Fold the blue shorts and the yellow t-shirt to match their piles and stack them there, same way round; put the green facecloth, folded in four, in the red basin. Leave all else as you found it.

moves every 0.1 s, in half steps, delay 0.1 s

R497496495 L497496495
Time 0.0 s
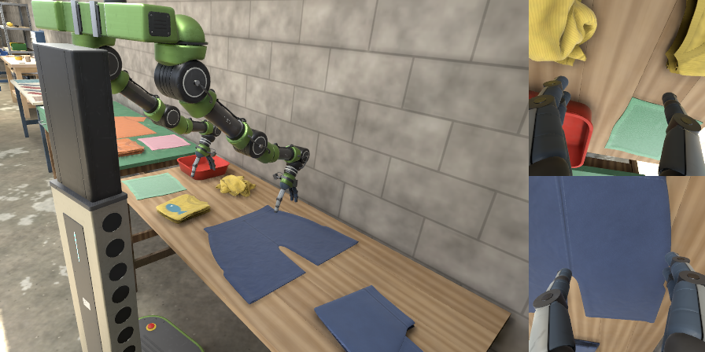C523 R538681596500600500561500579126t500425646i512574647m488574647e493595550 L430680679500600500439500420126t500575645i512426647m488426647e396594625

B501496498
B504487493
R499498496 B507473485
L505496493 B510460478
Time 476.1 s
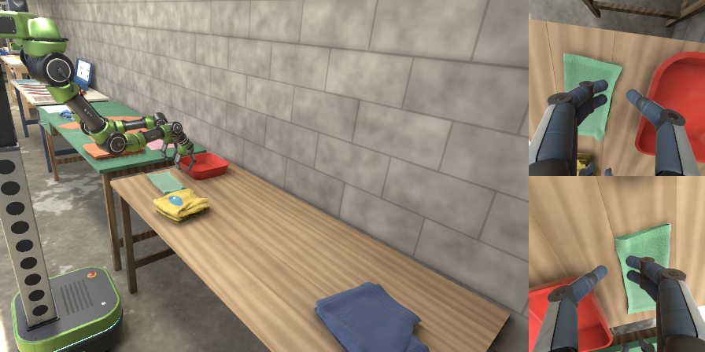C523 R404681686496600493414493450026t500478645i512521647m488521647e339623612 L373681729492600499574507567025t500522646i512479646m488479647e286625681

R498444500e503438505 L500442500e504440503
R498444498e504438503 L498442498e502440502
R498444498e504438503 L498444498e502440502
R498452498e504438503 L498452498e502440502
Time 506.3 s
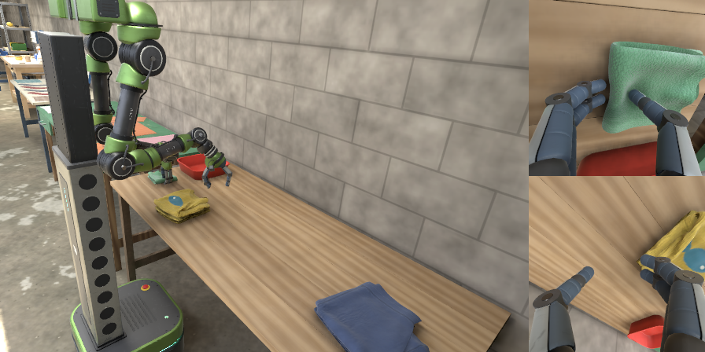C523 R459661598510599509401510500065t500458646i512540647m488541647e377615531 L373707699489598515442482579030t500524645i512477646m488477647e322621635

L495502503t500481492i500514495m500514495
L495502503t500481492i500515495m500515495
L495504503t500485494i500511496m500511496
L495504503t500488496i500509498m500509498
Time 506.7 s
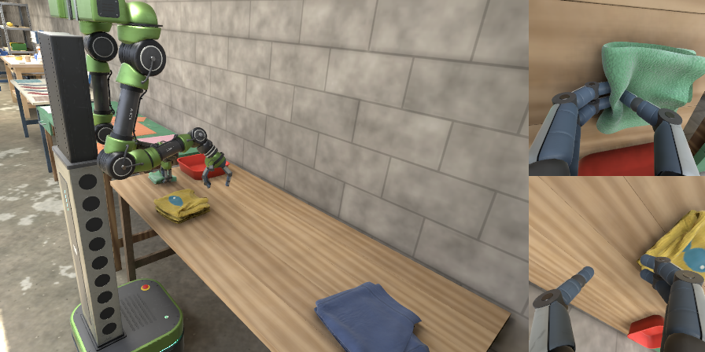C523 R459661598510599509401510500065t500458646i512540647m488541647e377615531 L372707700490598515442482579005t500511641i512488643m488489643e322621635

L493504505t500487495i500510497m500510497
Lt500488495m500510497
L493504505t500484492i500514495m500513495
Lt500484493
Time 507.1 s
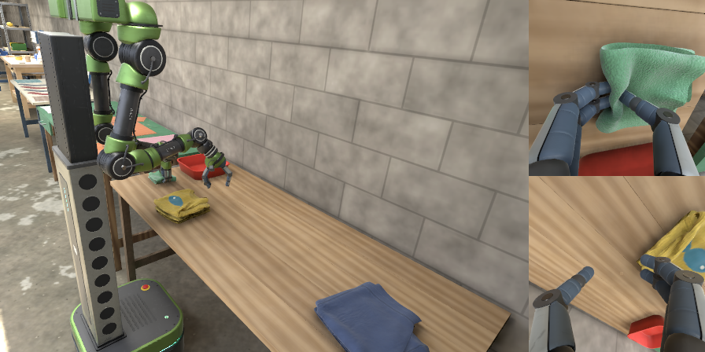C523 R459661598510599509401510500065t500458646i512540647m488541647e377615531 L372707701490598515442482579004t500510642i512488644m488489644e322621635

Lt500481491i500516494m500515494
Lt500481490i500516493m500516494
Lt500480489i500517492
Lm500517493
L496506499i500517493
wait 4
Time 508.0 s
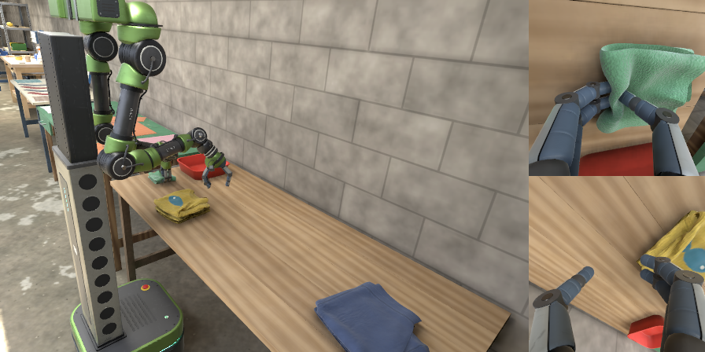C523 R459661598510599509401510500065t500458646i512540647m488541647e377615531 L372707701490598515442482579003t500510642i512489644m488490644e322621635

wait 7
L495500503
L493494505498500500500
L491484507496500499500
L491474509496500497500
L490460513494500497500
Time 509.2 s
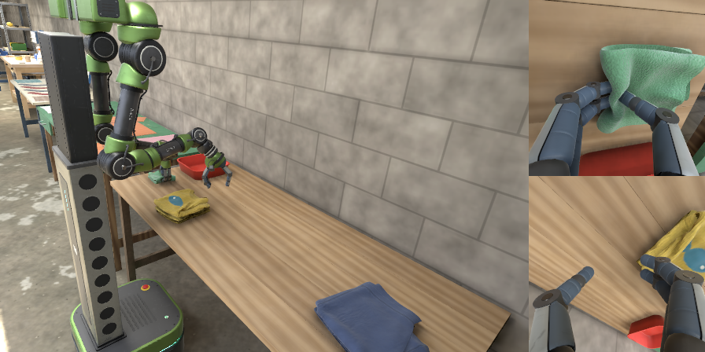C523 R459661598510599509401510500065t500458646i512540647m488541647e377615531 L371705702490599514442483580003t500510642i512489644m488490644e322621634

L488450514495500495500i500517493
L488442514493500495500
L488436514493500495500
L490432515493500495500
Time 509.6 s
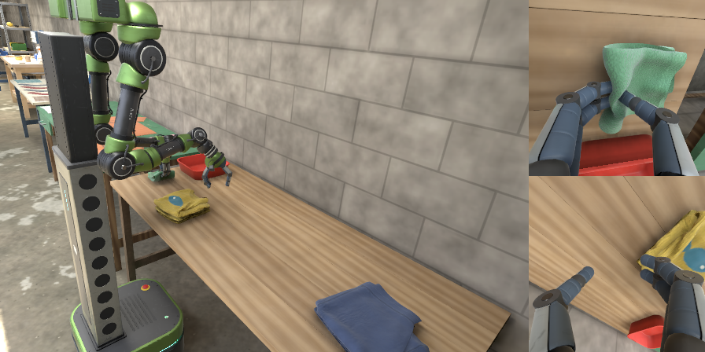C523 R459661598510599509401510500065t500458646i512540647m488541647e377615531 L370698704492599510441487580002t500510642i512490644m488490644e320620632

L491430517494500497500i500517492
L491430517494500497500t500479489
L493430517494500497500
L495428517495498495500
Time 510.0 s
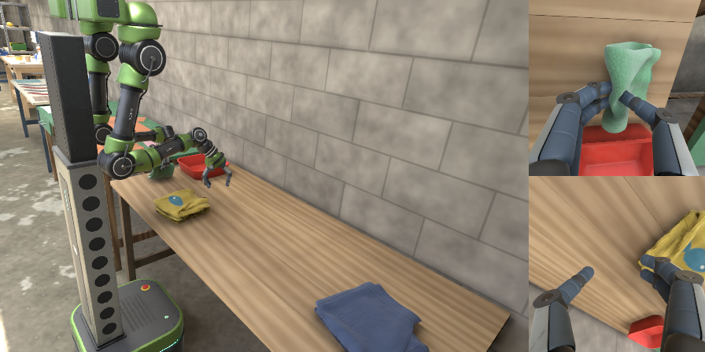C523 R459661598510599509401510500065t500458646i512540647m488541647e377615531 L368688706495600507441491580002t500510642i512490644m488490644e319620631

L498428516495498495500
L501430516495498495500
L506434515494498497500m500517492
L512438516496498497500
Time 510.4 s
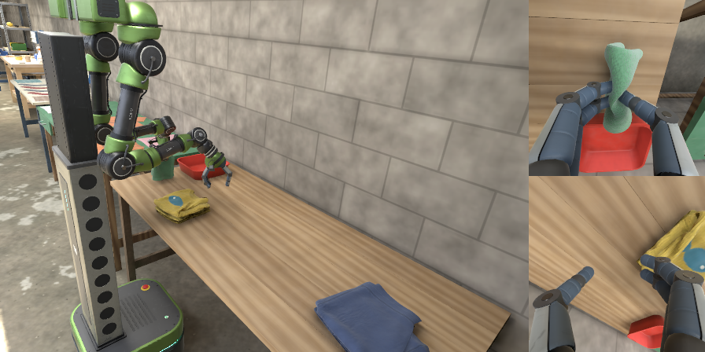C523 R459661598510599509401510500065t500458646i512540647m488541647e377615531 L368677709497600504440495580002t500509642i512490645m488490644e320620631

L516440517496498497500
L523444520499496496500
L529446523499496496500
L535450524499496496500
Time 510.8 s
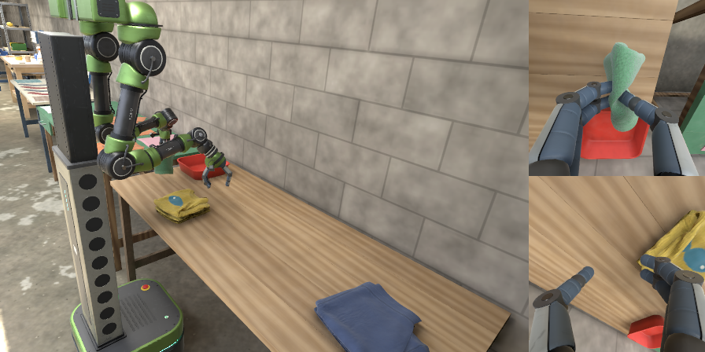C523 R459661598510599509401510500065t500458646i512540647m488541647e377615531 L371668712499600502439498579002t500509642i512490645m488490644e323621633

L539454524499496496500
L539460524
L535468522501496496500
L530474517
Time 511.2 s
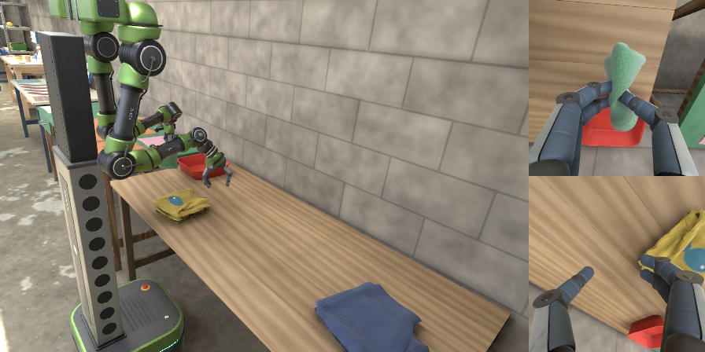C523 R459661598510599509401510500065t500458646i512540647m488541647e377615531 L377661716501600501438499578002t500509642i512490645m488490644e328621639

L522482512
L513488506
hold
hold
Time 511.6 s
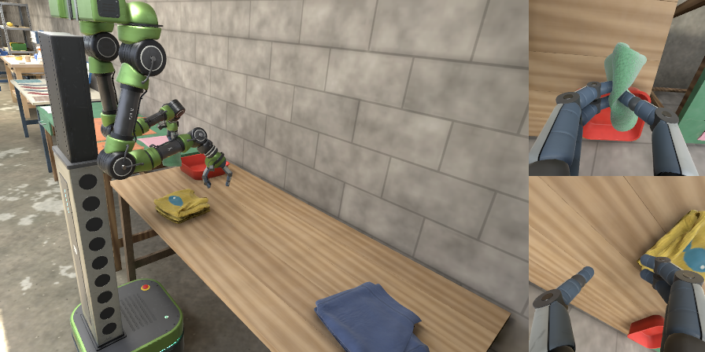C523 R459661598510599509401510500065t500458646i512540647m488541647e377615531 L381659718502600502437500577002t500509642i512490645m488490644e332621642

hold
hold
hold
hold
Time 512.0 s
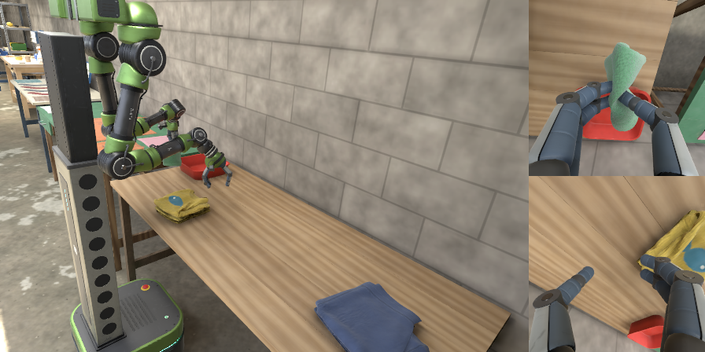C523 R459661598510599509401510500065t500458646i512540647m488541647e377615531 L381658718502600502437500577002t500509642i512490645m488490644e332621643

hold
hold
hold
hold
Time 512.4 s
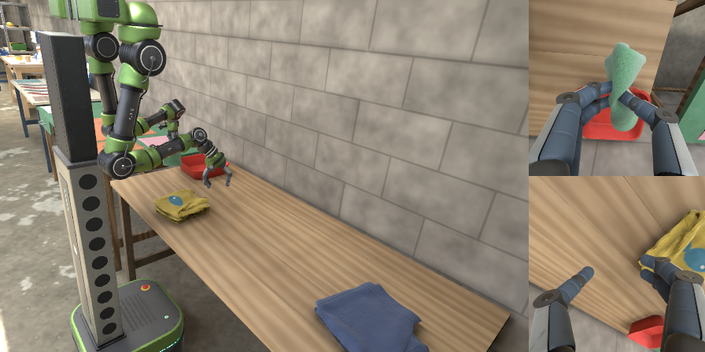C523 R459661598510599509401510500065t500458646i512540647m488541647e377615531 L381658718502600502437500577002t500509642i512490645m488490644e332621643

hold
hold
hold
hold
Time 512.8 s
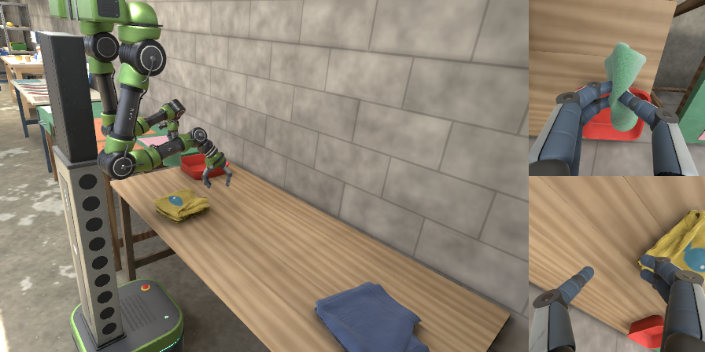C523 R459661598510599509401510500065t500458646i512540647m488541647e377615531 L381658718502600502437500577002t500509642i512490645m488490644e332621643

hold
hold
hold
hold
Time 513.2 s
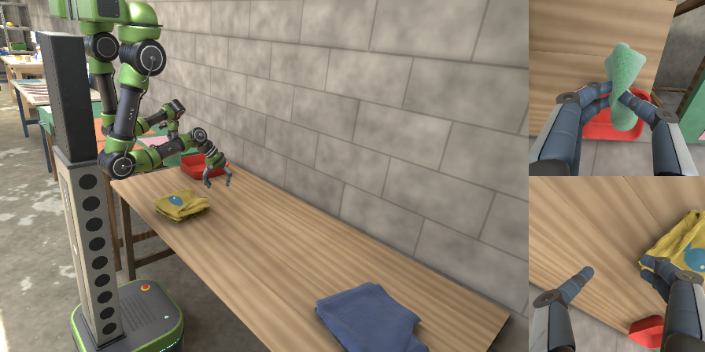C523 R459661598510599509401510500065t500458646i512540647m488541647e377615531 L381659718502600502437500577002t500509642i512490645m488490644e332621643

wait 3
L499496506
L500492512502500500500
L502488525504498501500
L504486537504498503500
L506482552506498503500
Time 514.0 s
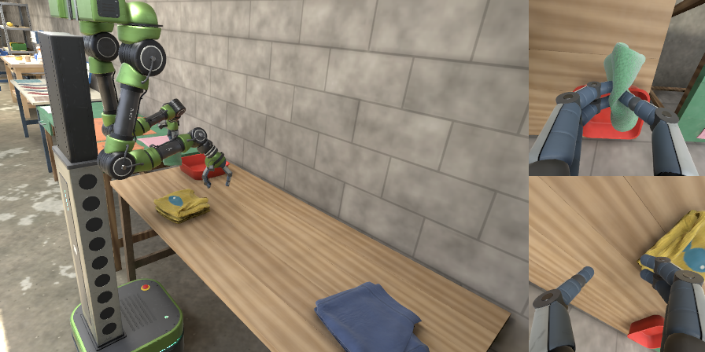C523 R459661598510599509401510500065t500458646i512540647m488541647e377615531 L381658720502600502437499577002t500509642i512490645m488490644e333621644

L509478562507498505500
L509476570509498505500
L511476575509498505500
L510478577509498505500
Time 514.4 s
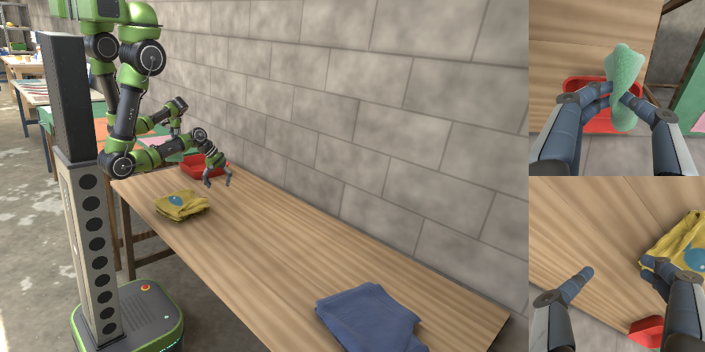C523 R459661598510599509401510500065t500458646i512540647m488541647e377615531 L382655728500600505436496577002t500509642i512490645m488490644e338620649

L510480577509498505500
L512484577511498508500
L512486577511500508500
L514488579511500508500
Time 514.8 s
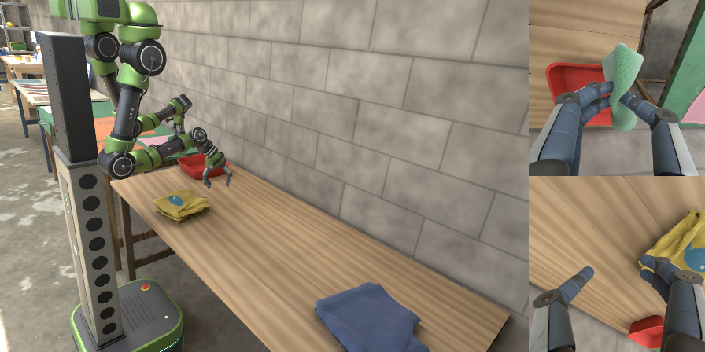C523 R459661598510599509401510500065t500458646i512540647m488541647e377615531 L384652741496599510435490576002t500509642i512490645m488490644e343618657

L514490579511500508500
L516490579511500506500
L516492577511500506500
L516492577511500506500
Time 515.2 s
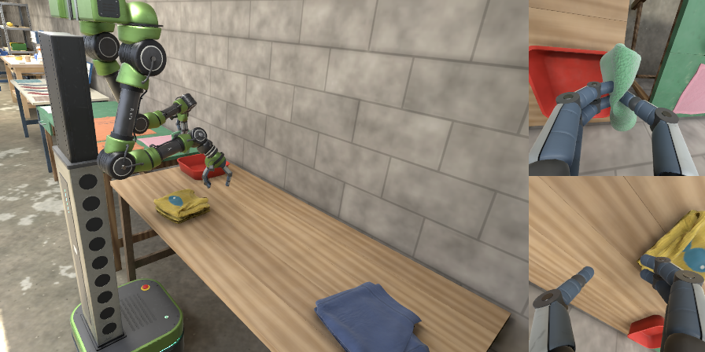C523 R459661598510599509401510500065t500458646i512540647m488541647e377615531 L386651753492599515436483575002t500509642i512490644m488490644e349614665

L516492577513500508500
L516492577513500508500
L517494575513500508500
L516496567511500506500
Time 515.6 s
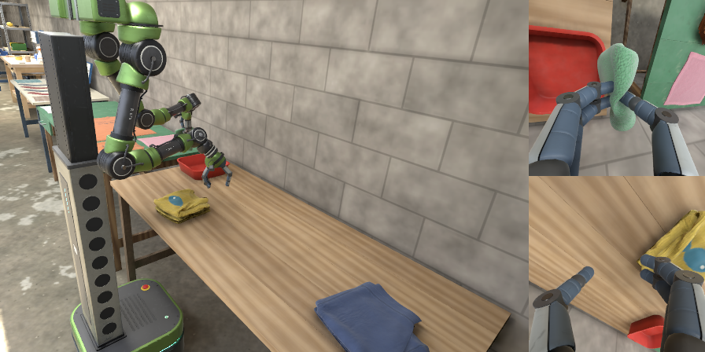C523 R459661598510599509401510500065t500458646i512540647m488541647e377615531 L389650765488597521437477574002t500510642i512490644m488490644e354610673

L513496557509500505500
L511496544508500503500
L507496531506500503500
hold
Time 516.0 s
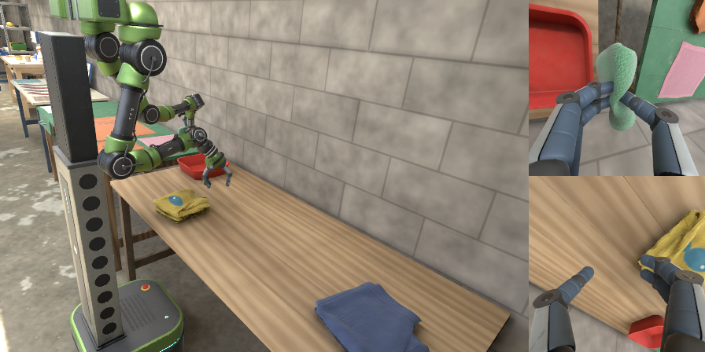C523 R459661598510599509401510500065t500458646i512540647m488541647e377615531 L391650775485596525437471573002t500510642i512490644m488490644e359606679

L501498508
L500498502502500500500
hold
hold
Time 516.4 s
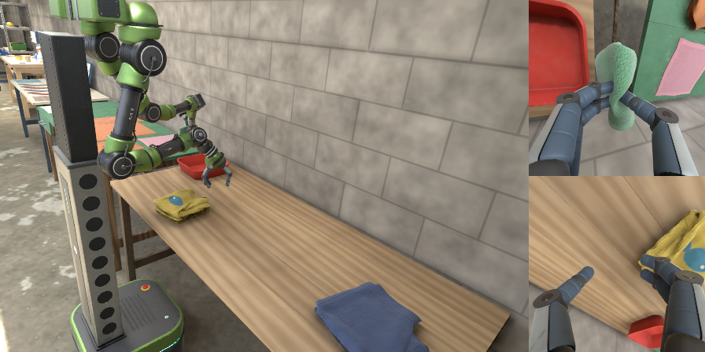C523 R459661598510599509401510500065t500458646i512540647m488541647e377615531 L392650778484595527438470572002t500510642i512490644m488490644e360604681

hold
R498502498 L498502498
R498514498e502516502 L498514498e502514502
R498532498e502534502 L498532498e502532502
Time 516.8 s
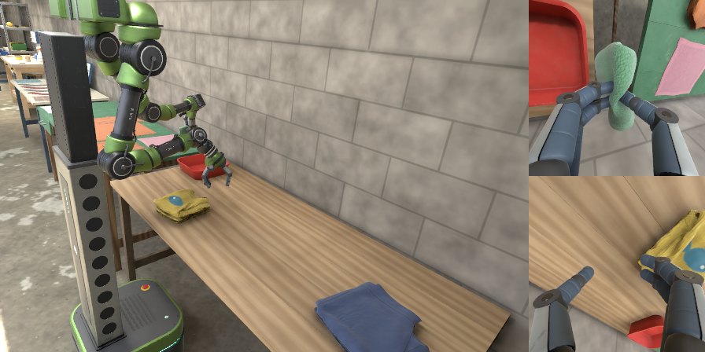C523 R459661598510599509401510500065t500458646i512540647m488541647e377615531 L392650778484595527438469572002t500510642i512490644m488490644e360604681

R498552498e502550502 L500550498e502548502
R500566498e502558502 L500564498e502556502
R500568498e502560502 L500566498e502558500
R500564498e502560502 L498562498e502558500
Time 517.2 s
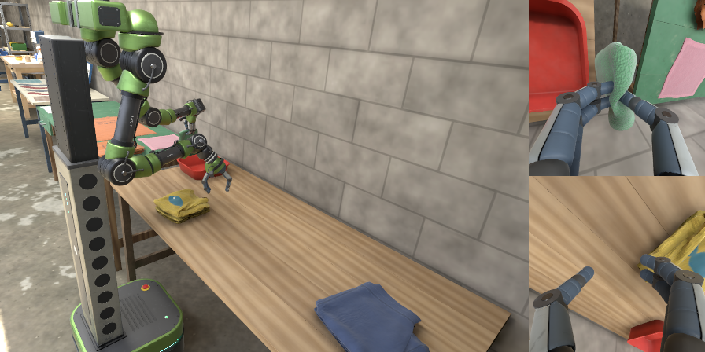C523 R459669598510599509401510500065t500458646i512540647m488541647e377621530 L392658778484595527438469572002t500510642i512490644m488490644e360610681

R498558498e502560500 L498556498e502558500
R498546498e502560502 L498544498e502558502
Re502544502 L498528498e502542502
hold
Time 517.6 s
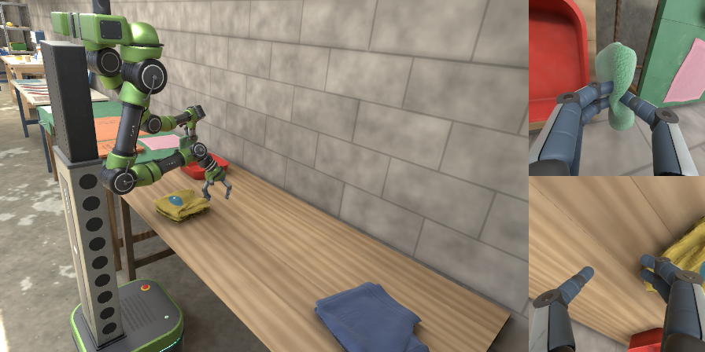C523 R459678598510599509401510500065t500458646i512540647m488541647e377630530 L392667778484595527438469572002t500510642i512490644m488490644e360619681

hold
hold
R498502498
hold
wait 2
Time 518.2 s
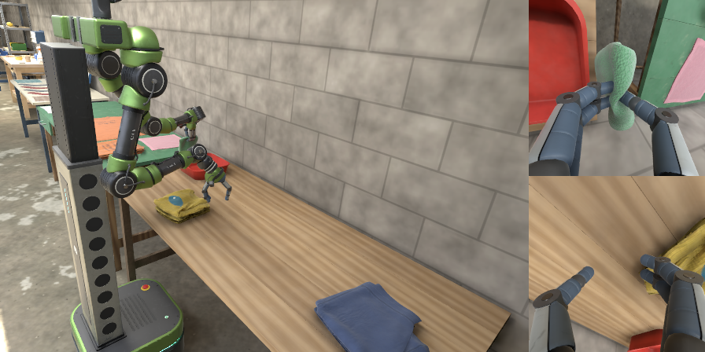C523 R459679598510599509401510500065t500458646i512540647m488541647e377633531 L392668778484595527438469572002t500510642i512490644m488490644e360622681

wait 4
L503498494
L506500489502500502500
L511502483504500503500
L516502476505500505500
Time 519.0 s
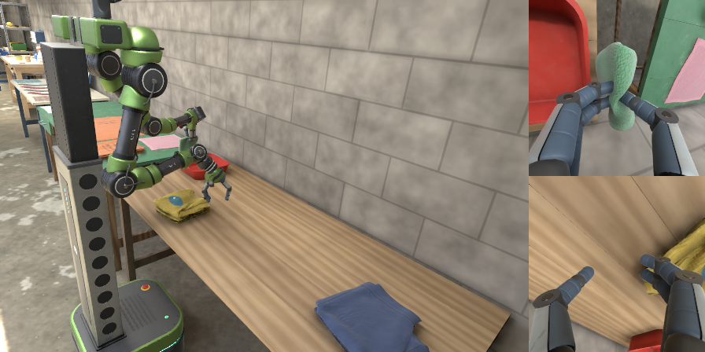C523 R459679598510599509401510500065t500458646i512540647m488541647e377633531 L392668778484595527438469572002t500510642i512490644m488490644e360622681

L523504471505498505500
L528506466507498505500
L530510460507500505500
L533512459507500505500
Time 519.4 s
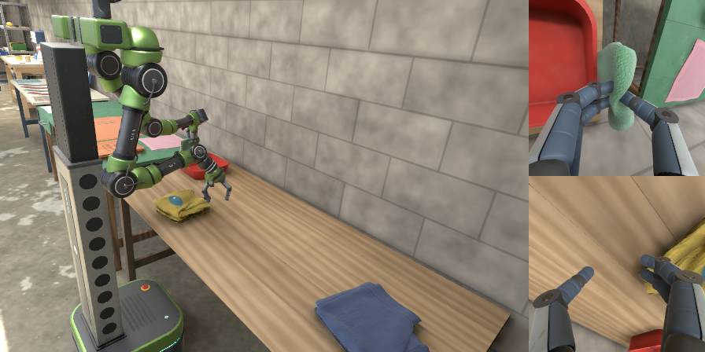C523 R459679598510599509401510500065t500458646i512540647m488541647e377633531 L396669774482594530438465571002t500510642i512490644m488490644e361623679

L533512459505500505500
L531514458
L533514459504500503500
L531516458504500503500
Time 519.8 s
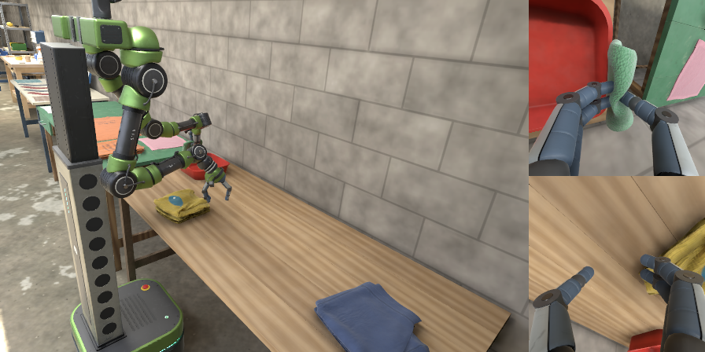C523 R459679598510599509401510500065t500458646i512540647m488541647e377633531 L401671768479592532439462570002t500510642i512490644m488490644e363624675

L533518459
L531520458502500502500
L530520460502500502500
L528522462
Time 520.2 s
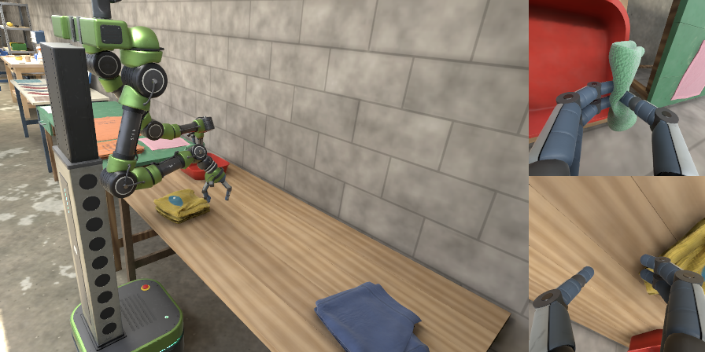C523 R459679598510599509401510500065t500458646i512540647m488541647e377633531 L406674762478592534440460569002t500510642i512490644m488490644e365624672

L528526464502500502500
L528528466
L528532466502500502500
L525534468
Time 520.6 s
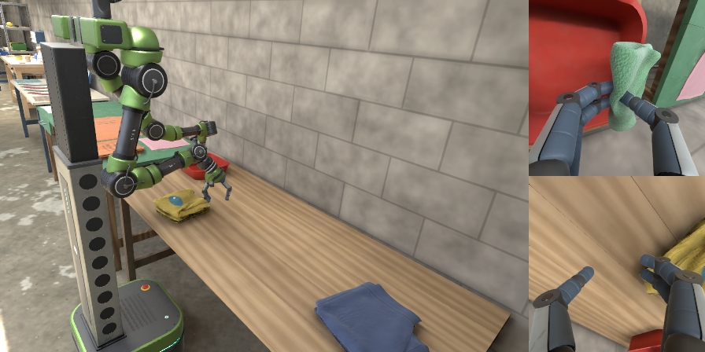C523 R459679598510599509401510500065t500458646i512540647m488541647e377633531 L410678756477591534440459569002t500510642i512490644m488490644e367624671

L523536467502500500500
L523538469502500500500
L521538471
L520540473
